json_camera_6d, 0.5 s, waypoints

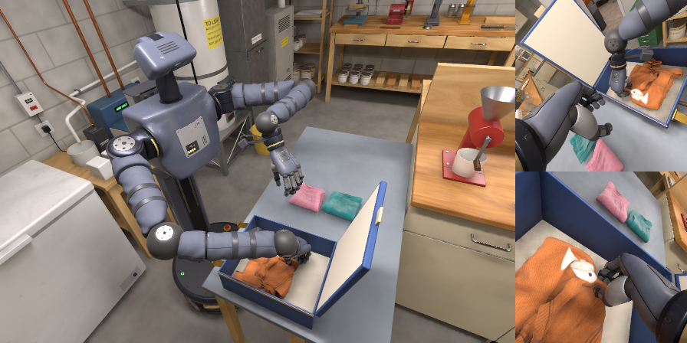R 117 308 912, 1 84 54, 52 -47 71, 8, tips 16 37 123, 21 60 125, 4 61 125, -13 57 122, -27 59 109. L 86 54 893, 9 77 64, -51 -52 69, 40, tips 15 -19 124, 21 -74 126, 4 -74 125, -12 -74 122, -27 -77 109. Base. Camera 854, -9 -76 -64
{"right": {"position": [0.117, 0.308, 0.912], "rotation": [-0.854, -0.274, 0.442, 0.520, -0.468, 0.715], "gripper": 0.008, "thumb": [0.016, 0.037, 0.123], "index": [0.021, 0.060, 0.125], "middle": [0.004, 0.061, 0.125], "ring": [-0.013, 0.057, 0.122], "little": [-0.027, 0.059, 0.109]}, "left": {"position": [0.086, 0.054, 0.893], "rotation": [-0.855, 0.384, -0.347, -0.511, -0.515, 0.688], "gripper": 0.040, "thumb": [0.015, -0.019, 0.124], "index": [0.021, -0.074, 0.126], "middle": [0.004, -0.074, 0.125], "ring": [-0.012, -0.074, 0.122], "little": [-0.027, -0.077, 0.109]}, "base": [0.000, 0.000, 0.000]}

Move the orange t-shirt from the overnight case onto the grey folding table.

{"right": {"position": [0.115, 0.303, 0.905], "rotation": [-0.854, -0.277, 0.441, 0.520, -0.467, 0.715], "gripper": 0.000, "thumb": [0.016, 0.044, 0.121], "index": [0.021, 0.056, 0.124], "middle": [0.004, 0.058, 0.124], "ring": [-0.013, 0.056, 0.122], "little": [-0.027, 0.058, 0.109]}, "left": {"position": [0.087, 0.055, 0.892], "rotation": [-0.855, 0.384, -0.347, -0.511, -0.516, 0.688], "gripper": 0.040, "thumb": [0.015, -0.019, 0.124], "index": [0.021, -0.074, 0.126], "middle": [0.004, -0.075, 0.125], "ring": [-0.012, -0.074, 0.122], "little": [-0.027, -0.077, 0.109]}, "base": [0.000, 0.000, 0.001]}
